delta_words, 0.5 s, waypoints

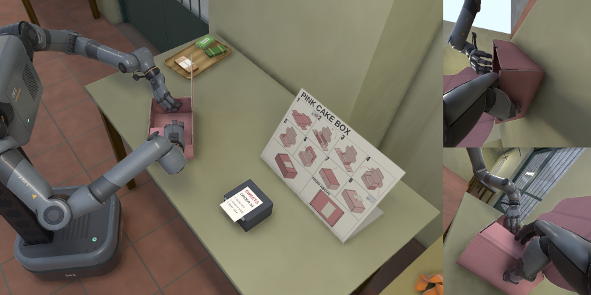R -174 1026 870, -3 89 45, -4 -45 89, 70, tips 17 4 124, 28 90 125, 6 91 125, -16 90 121. L -188 1067 1099, 67 74 4, -6 0 100, 4, tips 14 -45 122, 25 -65 123, 6 -66 123, -14 -66 120. Base. Camera 1107, 0 77 63, 100 0 0

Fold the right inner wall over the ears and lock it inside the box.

R right 1 down 16 away 2 tipnear 10 tipright 6 close 7t500505500i500498500m500498500r500491500 L right 0 tipaway 0 close 4t504474487i499515494m500506498r501504499 B500500500
